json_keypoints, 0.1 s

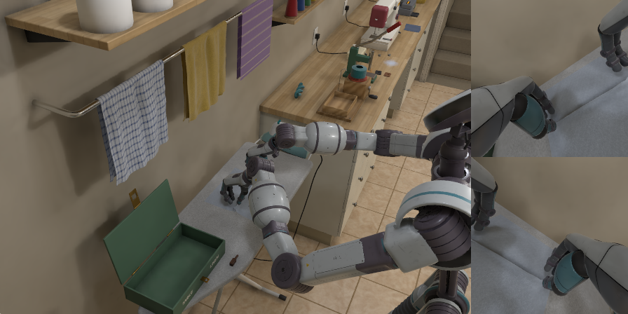R 787 -287 928, 0 -1 -100, 100 3 0, 13, tips 21 41 154, 30 74 155, 6 74 155. L 777 -72 927, 0 0 -100, -100 -2 0, 12, tips 21 -41 153, 30 -75 156, 6 -73 155. Base. Camera 93 1224 2210, 38 -72 -59, -88 -48 2
{"right": {"points": [786.1, -286.0, 1048.1, 770.0, -287.2, 928.0, 803.1, -286.3, 928.2], "thumb": [21.1, 40.7, 153.5], "index": [30.4, 74.0, 155.4], "middle": [5.7, 74.4, 154.7]}, "left": {"points": [777.5, -72.0, 1047.0, 761.1, -72.1, 927.0, 793.5, -71.6, 927.0], "thumb": [21.1, -41.1, 153.3], "index": [30.5, -75.1, 156.0], "middle": [6.2, -72.8, 154.6]}, "base": [0.0, 0.0, 0.000]}

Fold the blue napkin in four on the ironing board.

{"right": {"points": [785.2, -280.1, 1047.1, 760.5, -281.4, 927.0, 810.5, -280.0, 927.2], "thumb": [21.4, 32.5, 152.9], "index": [30.4, 83.3, 154.9], "middle": [5.7, 83.2, 154.7]}, "left": {"points": [777.2, -78.2, 1046.5, 751.2, -78.4, 926.6, 802.8, -77.6, 926.5], "thumb": [21.2, -32.1, 152.8], "index": [30.0, -84.7, 155.3], "middle": [6.2, -82.9, 154.1]}}
